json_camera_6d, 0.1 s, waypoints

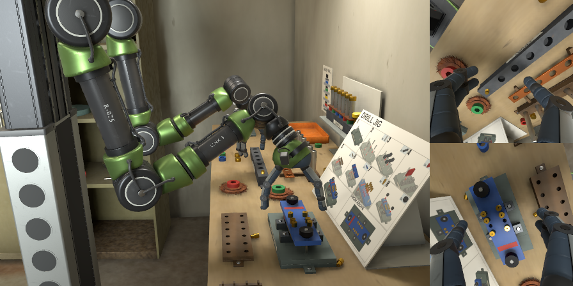R 187 145 951, 3 100 2, -95 2 31, 120, tips 0 -69 146, 12 68 147, -12 68 147. L 135 22 1405, 5 96 29, 75 -22 63, 78, tips 0 48 146, 12 -47 147, -12 -47 147. Base. Camera 531, -4 -96 -29
{"right": {"position": [0.187, 0.145, 0.951], "rotation": [-0.312, 0.029, -0.950, -0.950, 0.017, 0.313], "gripper": 0.120, "thumb": [0.000, -0.069, 0.146], "index": [0.012, 0.068, 0.147], "middle": [-0.012, 0.068, 0.147]}, "left": {"position": [0.135, 0.022, 1.405], "rotation": [-0.664, -0.184, 0.725, 0.747, -0.223, 0.627], "gripper": 0.078, "thumb": [0.000, 0.048, 0.146], "index": [0.012, -0.047, 0.147], "middle": [-0.012, -0.047, 0.147]}, "base": [0.000, 0.000, 0.000]}

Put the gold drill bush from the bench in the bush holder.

{"right": {"position": [0.167, 0.145, 0.946], "rotation": [-0.624, 0.010, -0.781, -0.779, -0.085, 0.621], "gripper": 0.093, "thumb": [0.000, -0.055, 0.145], "index": [0.012, 0.053, 0.146], "middle": [-0.012, 0.053, 0.146]}, "left": {"position": [0.135, 0.022, 1.405], "rotation": [-0.664, -0.184, 0.725, 0.747, -0.223, 0.627], "gripper": 0.078, "thumb": [0.000, 0.047, 0.146], "index": [0.012, -0.047, 0.147], "middle": [-0.012, -0.047, 0.147]}, "base": [0.000, 0.000, 0.001]}
